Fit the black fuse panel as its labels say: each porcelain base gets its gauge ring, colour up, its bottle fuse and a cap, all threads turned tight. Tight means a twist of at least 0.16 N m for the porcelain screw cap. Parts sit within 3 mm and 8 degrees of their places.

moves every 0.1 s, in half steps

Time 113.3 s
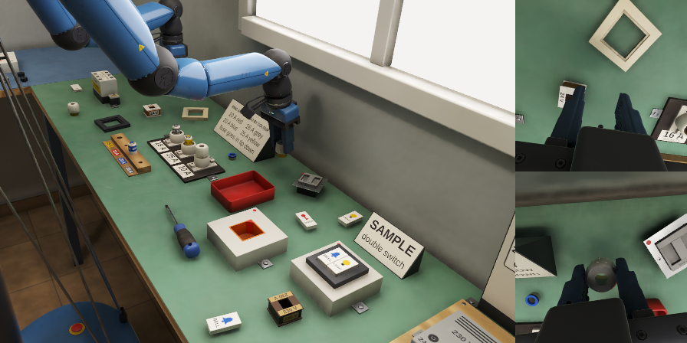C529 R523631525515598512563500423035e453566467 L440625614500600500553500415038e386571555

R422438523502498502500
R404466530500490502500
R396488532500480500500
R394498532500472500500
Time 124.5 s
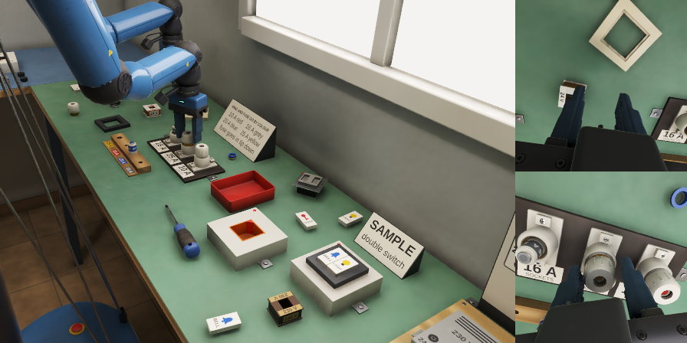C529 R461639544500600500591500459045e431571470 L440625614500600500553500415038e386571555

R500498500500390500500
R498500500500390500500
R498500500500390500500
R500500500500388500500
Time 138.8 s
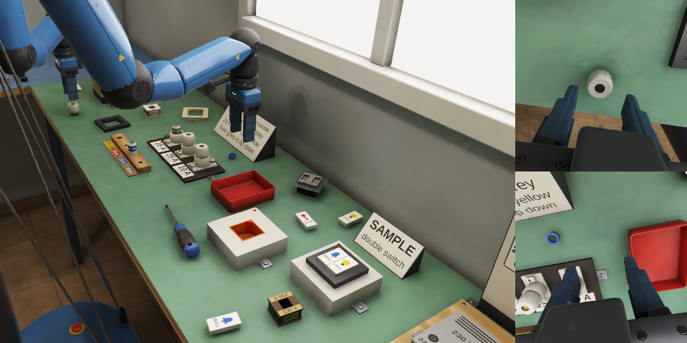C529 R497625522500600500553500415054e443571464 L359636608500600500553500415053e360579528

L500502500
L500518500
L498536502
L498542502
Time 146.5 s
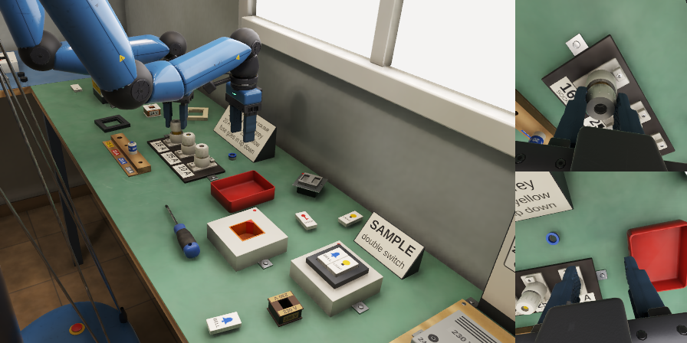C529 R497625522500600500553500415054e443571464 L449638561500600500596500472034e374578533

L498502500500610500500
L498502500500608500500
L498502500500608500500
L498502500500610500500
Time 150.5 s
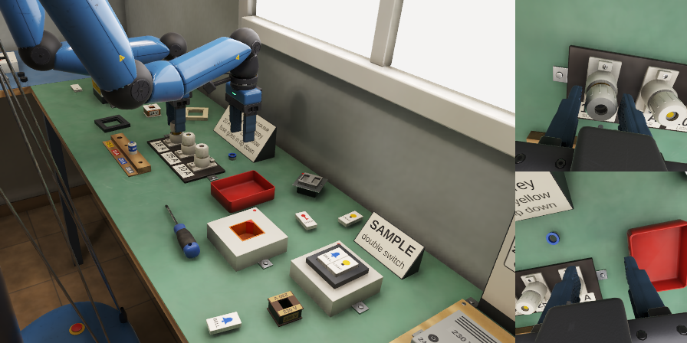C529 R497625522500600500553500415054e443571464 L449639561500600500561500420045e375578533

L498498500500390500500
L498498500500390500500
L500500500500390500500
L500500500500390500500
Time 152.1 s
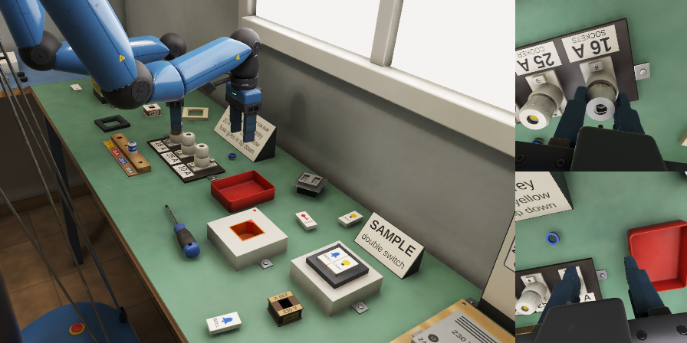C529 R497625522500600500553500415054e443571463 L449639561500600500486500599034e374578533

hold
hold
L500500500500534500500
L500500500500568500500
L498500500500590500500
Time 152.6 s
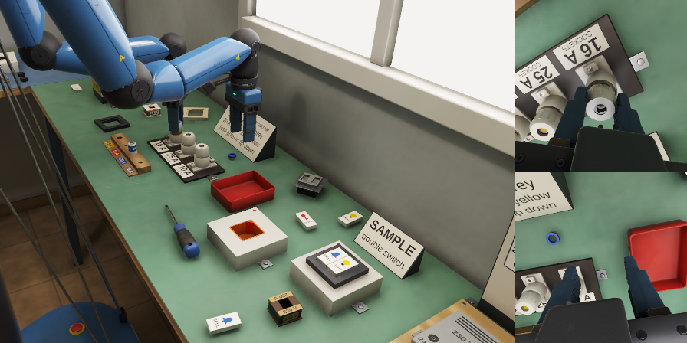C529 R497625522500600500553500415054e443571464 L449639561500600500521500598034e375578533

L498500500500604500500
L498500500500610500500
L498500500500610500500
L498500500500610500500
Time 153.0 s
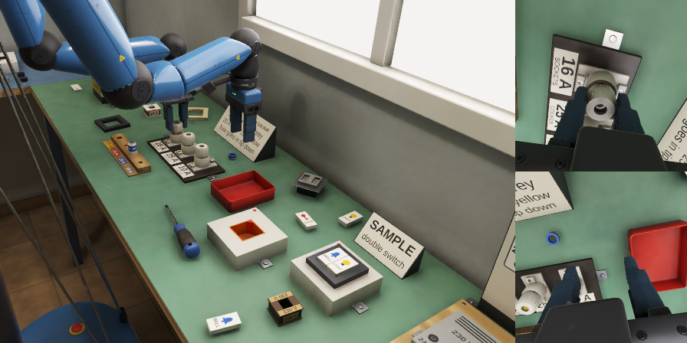C529 R497625522500600500553500415054e443571464 L449639561500600500587500550034e375578533

L498500500500612500500
L498500500500612500500
L498500500500610500500
L498500500500610500500
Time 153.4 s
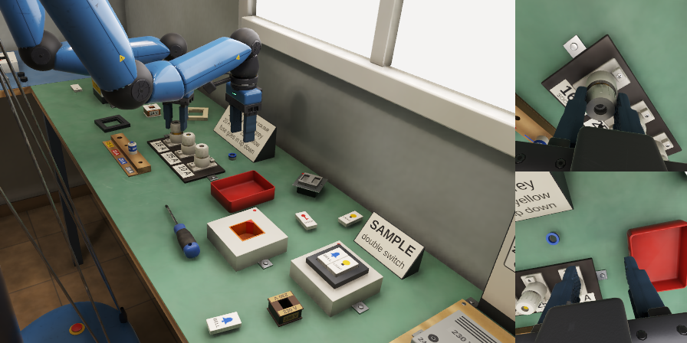C529 R497625522500600500553500415054e443571464 L449639561500600500594500467034e375578533

L498500500500610500500
L498500500500612500500
L498500500500612500500
L498500500500610500500
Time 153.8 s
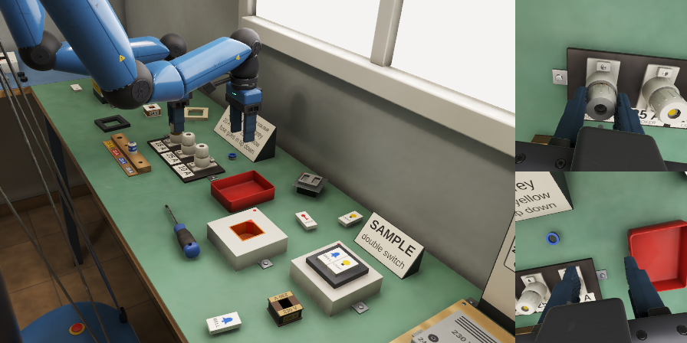C529 R497625522500600500553500415054e443571464 L449639561500600500537500407034e374578533

L498500500500610500500
L498498500500610500500
L498498500500610500500
L498498500500610500500
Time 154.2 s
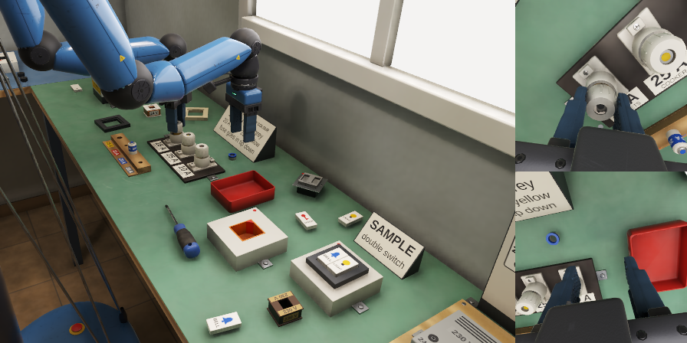C529 R497625522500600500553500415054e443571464 L449639561500600500455500411034e374578533

L498498500500610500500
L498498500500612500500
L498498500500612500500
L498498500500610500500
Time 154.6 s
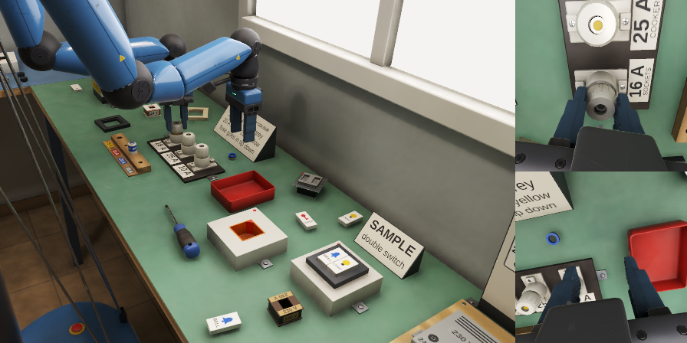C529 R497625522500600500553500415054e443571464 L449639561500600500403500476034e374578533

L498498500500610500500
L498498500500610500500
L498498500500610500500
L498498500500610500500
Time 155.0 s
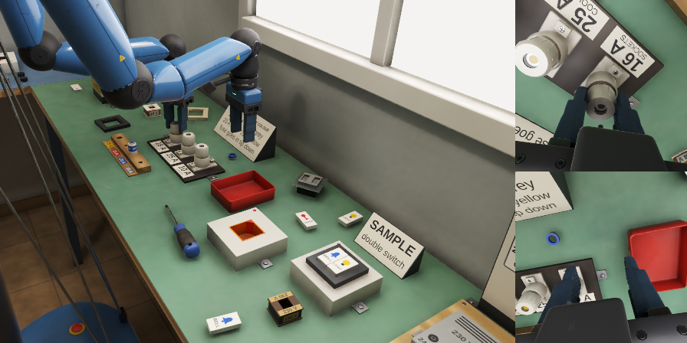C529 R497625522500600500553500415054e443571464 L449639561500600500418500557034e374578533

L498498500500604500511
L498498500500564500500
L498498500500522500500
hold
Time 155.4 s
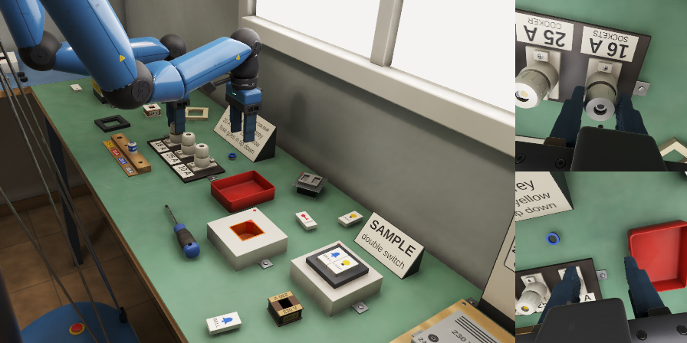C529 R497625522500600500553500415054e443571464 L449639561500600500446500584045e374578533

hold
hold
L502500500500494500500
L502500500500466500500
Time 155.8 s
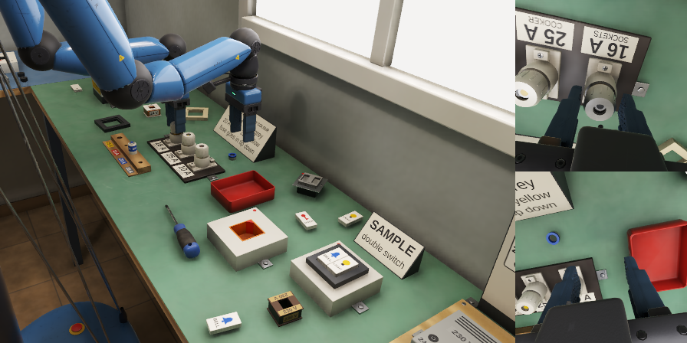C529 R497625522500600500553500415054e443571464 L449639561500600500442500581045e374578533

L500498500500432500500
L500498500500408500500
L500500500500394500500
L500500500500390500500
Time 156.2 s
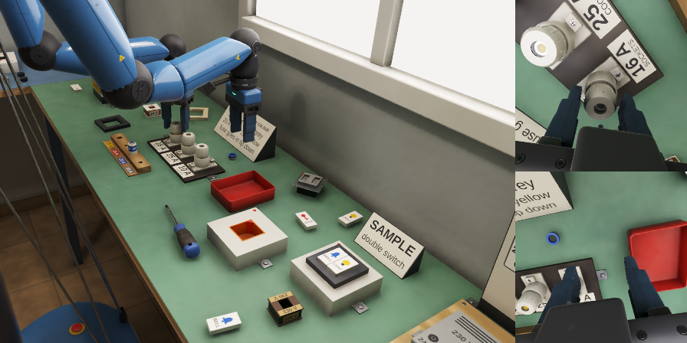C529 R497625522500600500553500415054e443571464 L449639561500600500402500522045e374578533

L500500500500388500500
L500500500500388500500
L500500500500388502500
L498498500500386502500
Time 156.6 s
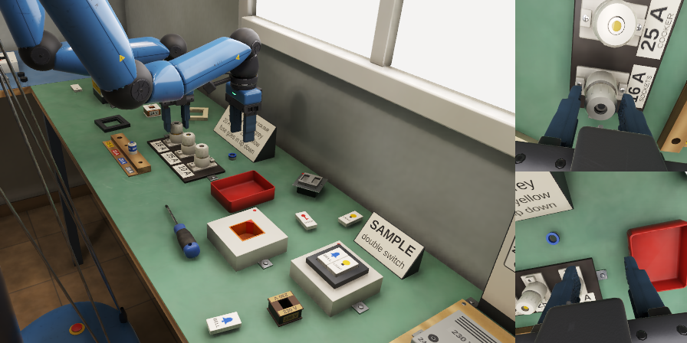C529 R497625522500600500553500415054e443571464 L449639561500600500420500440045e375578533

L500498500500388500500
L500500500500388500500
L500500500500388500500
L500498500500388500500
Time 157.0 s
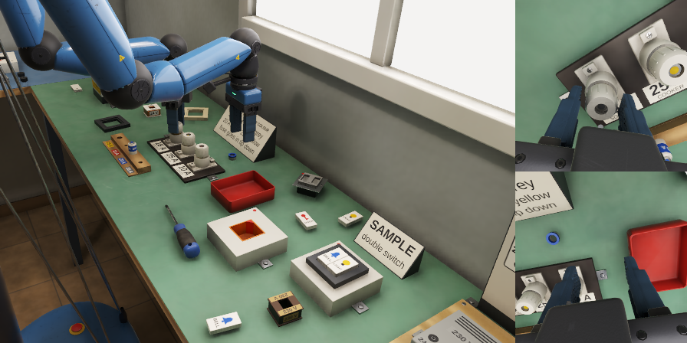C529 R497625522500600500553500415054e443571464 L449639561500600500494500400045e375578533

L500498500500388500500
L500500500500386500500
L500500500500386500500
L498500498500388500500
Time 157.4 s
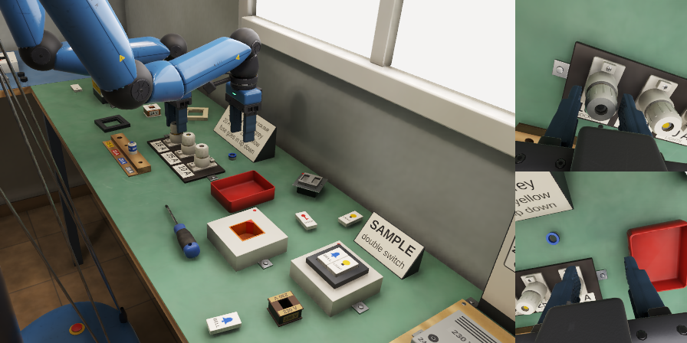C529 R497625522500600500553500415054e443571464 L449639561500600500573500431045e375578533

L498500498500388500500
L500498500500388500500
L500498500500388500500
L500500500500388500500
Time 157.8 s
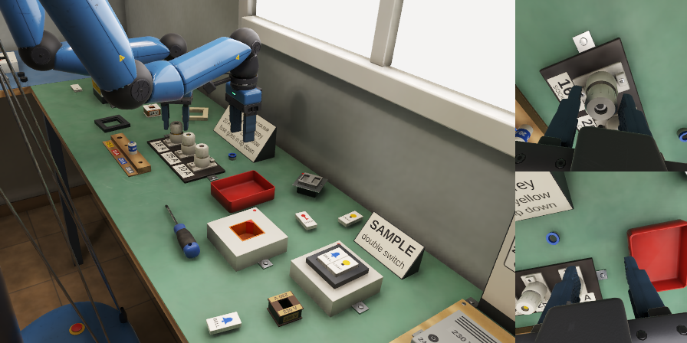C529 R497625522500600500553500415054e443571464 L449639561500600500599500511045e375578533

L500500500500396500460
L500500500500434500460
L500500500500478500460
hold
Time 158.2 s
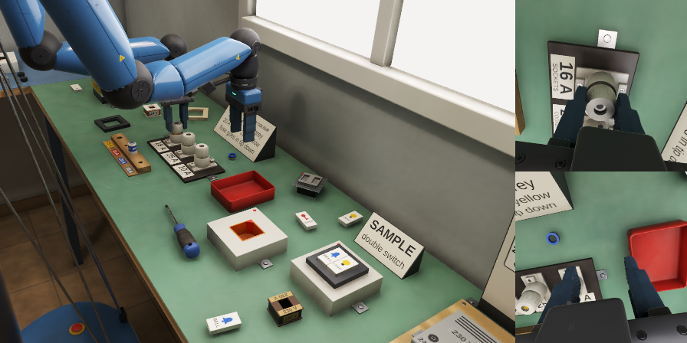C529 R497625522500600500553500415054e443571464 L449639561500600500587500549034e375578533

L500498500500500500466
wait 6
L498496500
hold
hold
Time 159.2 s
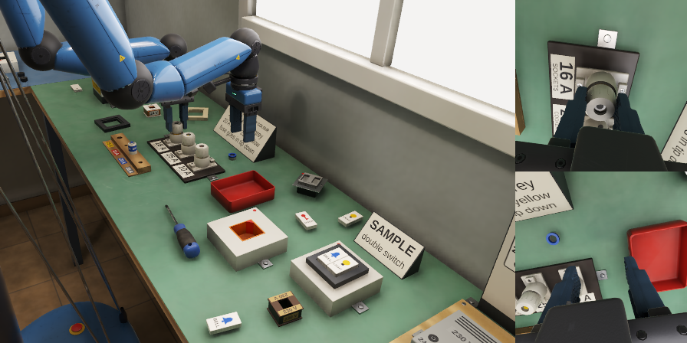C529 R497625522500600500553500415054e443571464 L449639561500600500587500549034e375578533

hold
L500496500500532500500
L500498500500564500500
L498498500500584500500
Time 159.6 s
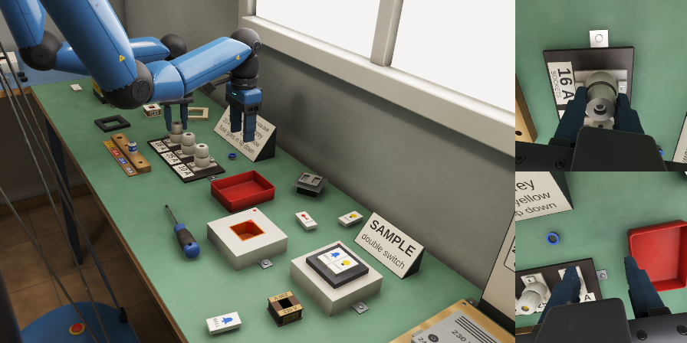C529 R497625522500600500553500415054e443571464 L449639561500600500596500526034e375578533

L498498500500598500500
L498498500500604500500
L498498500500604500500
L498498500500604500500
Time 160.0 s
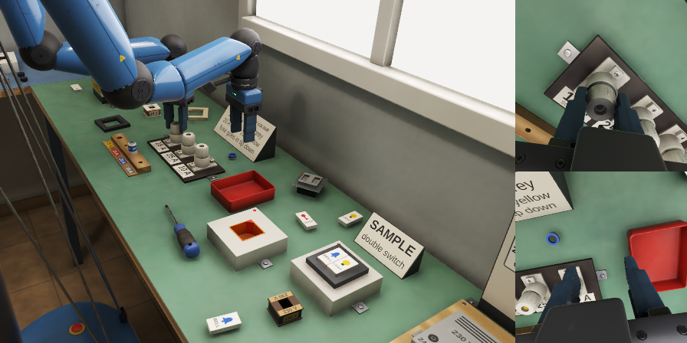C529 R498625522500600500553500415054e443571464 L449640561500600500587500451034e375578533

L498498500500602500500
L498498500500604500500
L498498500500604500500
L498498500500604500500
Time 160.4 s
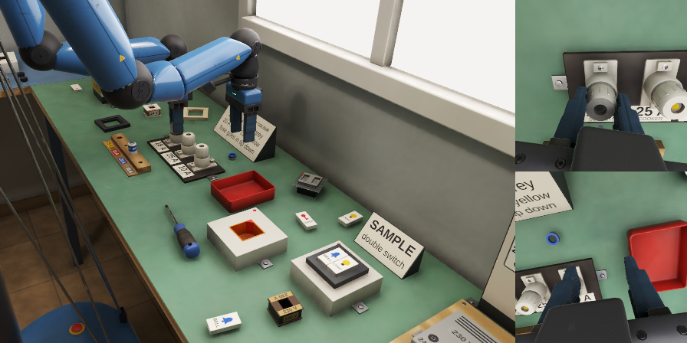C529 R497625522500600500553500415054e443571464 L449640561500600500526500403034e375578533

L498498500500604500500
L498498500500604500500
L498498500500604500500
L498496502500604500500
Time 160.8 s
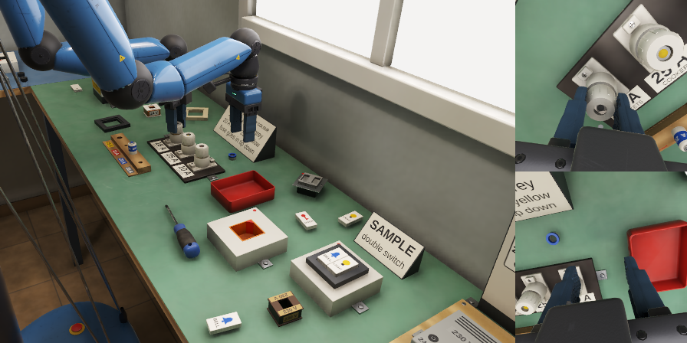C529 R497625522500600500553500415054e443571464 L449640561500600500449500414034e374578533

L498496502500602500500
L498496502500602500500
L498496502500604500500
L498496502500604500500
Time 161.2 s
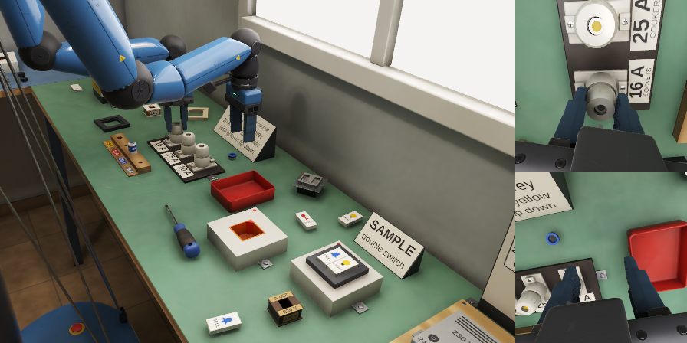C529 R497625522500600500553500415054e443571463 L449640561500600500403500477034e374578533

L498496502500600500500
L498496502500576500500
L498496502500552500500
L498496502500544500500
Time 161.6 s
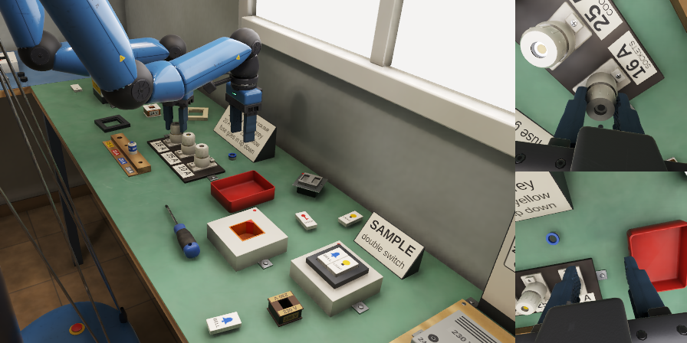C529 R497625522500600500553500415054e443571464 L449640561500600500406500535034e374578533

L498496502500542500500
L498496502500542500500
L498496500500540500500
L498496498500528500500
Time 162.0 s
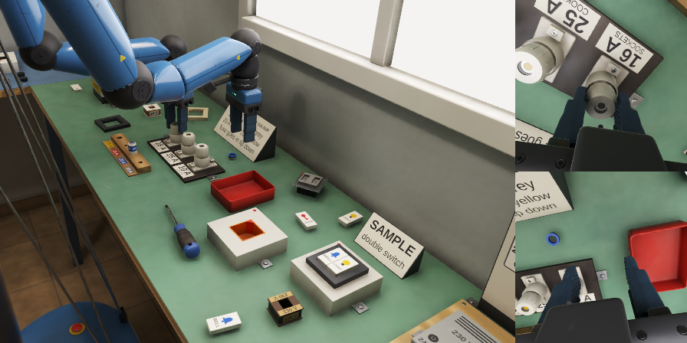C529 R498625522500600500553500415054e443571464 L449640561500600500420500561035e374578533

hold
hold
hold
L496496500500502500519
hold
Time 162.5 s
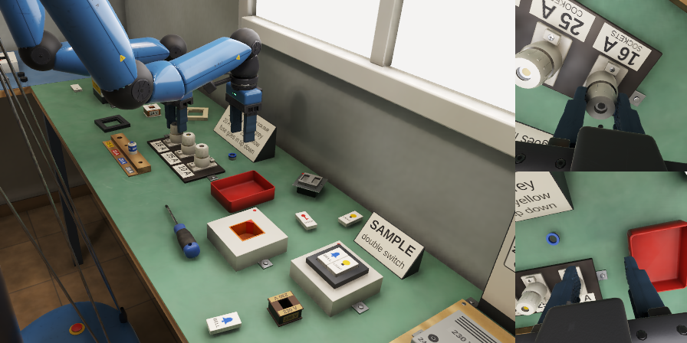C529 R498625522500600500553500415054e443571464 L449640561500600500423500564035e374578533

hold
hold
hold
hold
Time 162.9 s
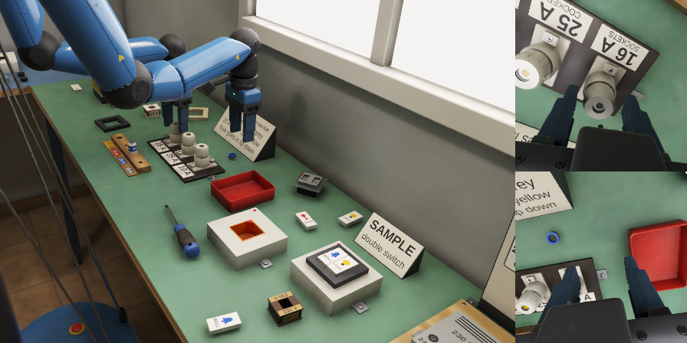C529 R497625522500600500553500415054e443571464 L449639561500600500424500564054e374578533

hold
hold
hold
L500500498
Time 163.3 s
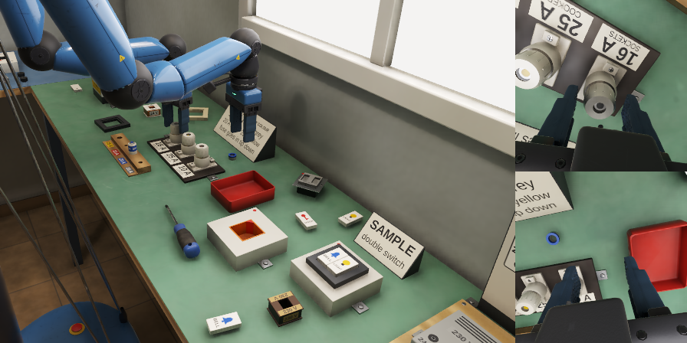C529 R497625522500600500553500415054e443571464 L449640561500600500424500564054e374578533

hold
hold
hold
L500474500500498500500
L498444502500488500500
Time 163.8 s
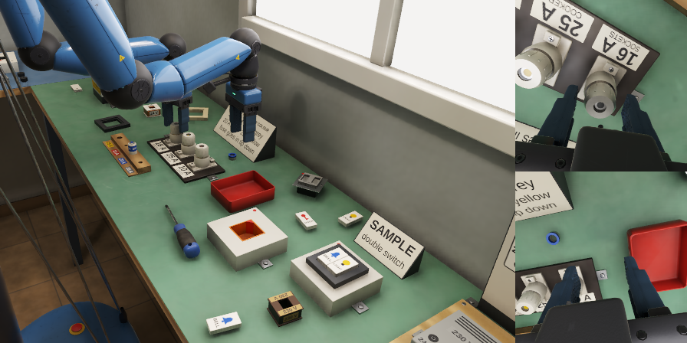C529 R497625522500600500553500415054e443571464 L449637561500600500423500564054e374578533

L492426504500450500500
L480420507500410502500
L453436515500394502500
L431462522500396500500
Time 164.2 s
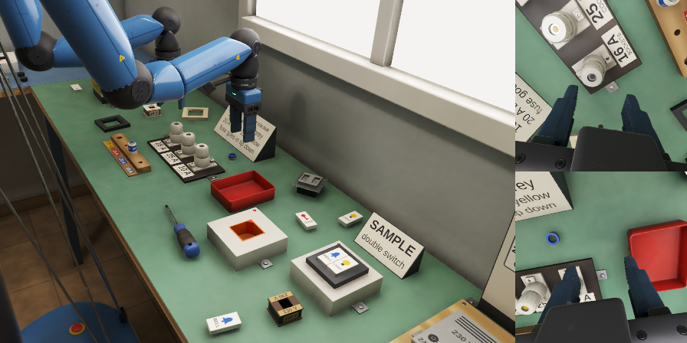C529 R497625522500600500553500415054e443571464 L444622563500600500401500512054e371578532

L433482522500416500500
L449496517500444500500
L473500508500472502500
L492500502
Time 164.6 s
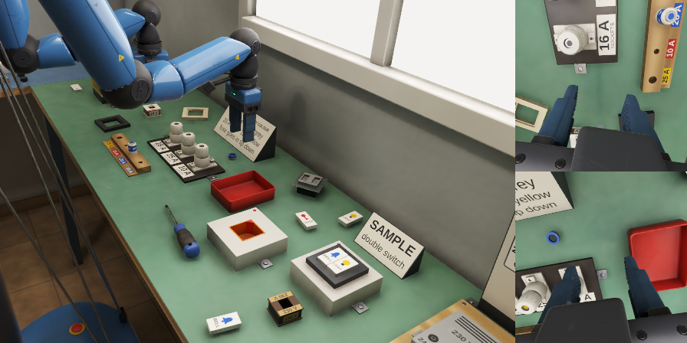C529 R497624522500600500553500415054e443571464 L432619567500600500406500466054e364579530

hold
hold
hold
hold
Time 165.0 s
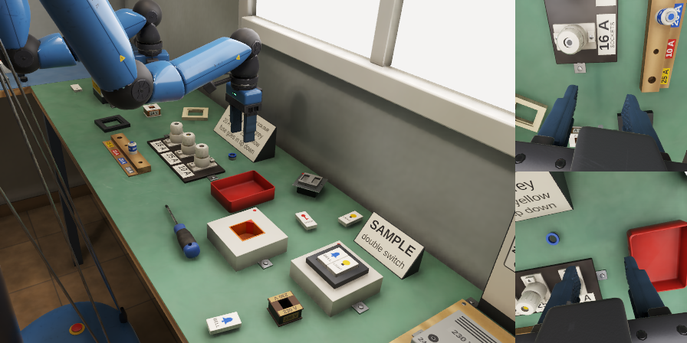C529 R498625522500600500553500415054e443571464 L433619567500600500406500466054e364579530

hold
L500500502
hold
L500500500
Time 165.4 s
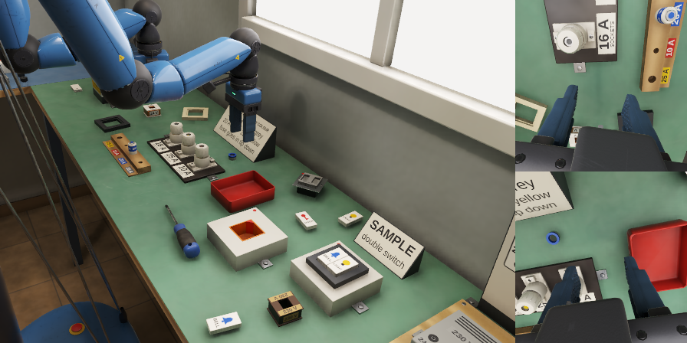C529 R497625522500600500553500415054e443571464 L432619567500600500406500466054e364579530

hold
hold
R480502503
R459506508
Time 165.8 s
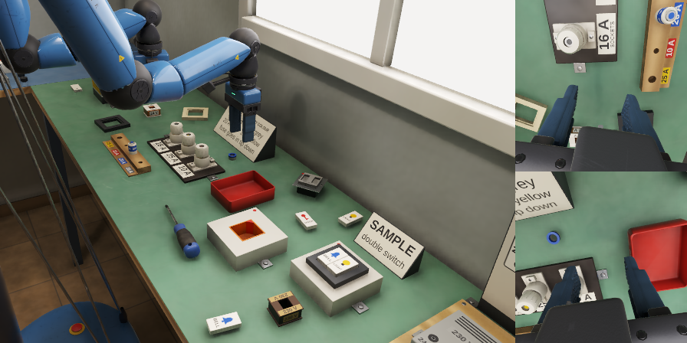C529 R496625522500600500553500415054e442571463 L433619567500600500406500466054e364579530

R441510510
R429512514
R423514513
R425512513
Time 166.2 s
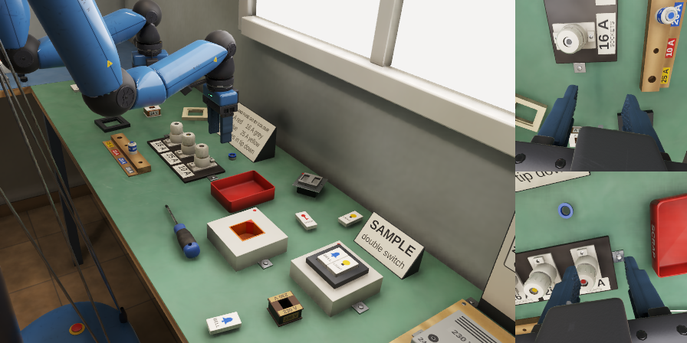C529 R481628525501600500553500415054e434574460 L432619567500600500406500466054e364579530

R439510512500500502500
R457508507
R480504505
hold
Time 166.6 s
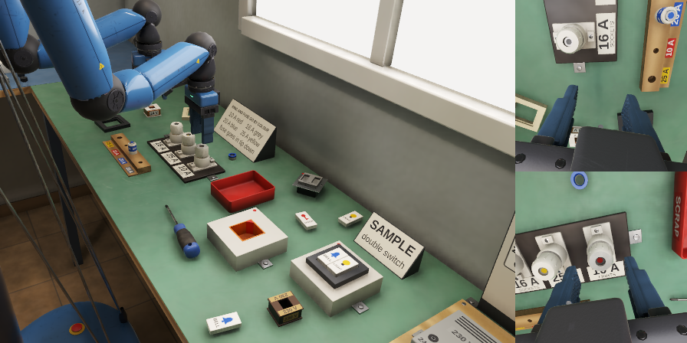C529 R471629527500600500553500415054e430575458 L432619567500600500406500466054e364579530

hold
hold
R500518498
R500536498
